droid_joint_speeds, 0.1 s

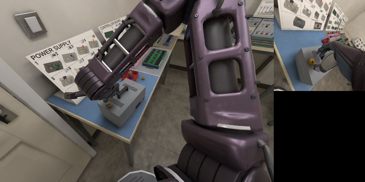R joints 139 23 -130 134 82 -71 130, 411 -85 151, 0 0 -100, 89 -45 0, 34, tips 13 16 104, 22 63 105, 6 63 105, -9 35 51, -18 33 46. Torso joints 599. Base. Head -31 46. Camera 120 -42 482, 60 -36 -72, -51 -86 0

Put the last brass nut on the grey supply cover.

[0.07, 0.65, -0.30, -0.22, -0.24, 0.12, -0.85, 0.60, 0.000, 0.000, 0.000, 0.000, 0.000, 0.000, 0.000, 0.000, 0.000, 0.000, 0.000, 0.000, 0.000, 0.000, 0.000, 0.000, 0.000, 0.000, 0.00, 0.00, 0.00]
